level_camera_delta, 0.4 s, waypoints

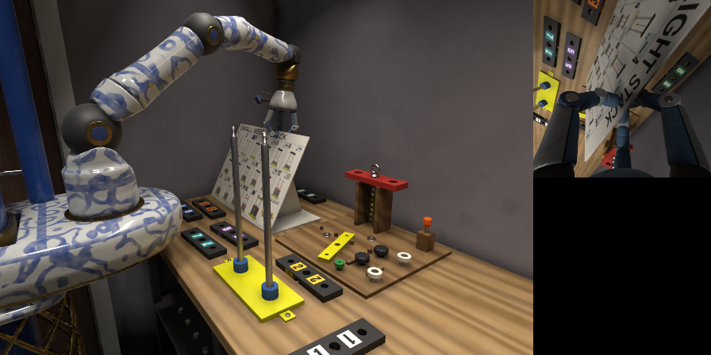R 34 185 1090, -15 98 -9, 84 17 52, 3, tips 0 -11 132, 7 5 133, -7 6 133. Base. Camera 431, -1 28 96, 100 3 0

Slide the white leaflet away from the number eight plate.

R496500496500502500497t500504498i496496496m504496496 B500500500
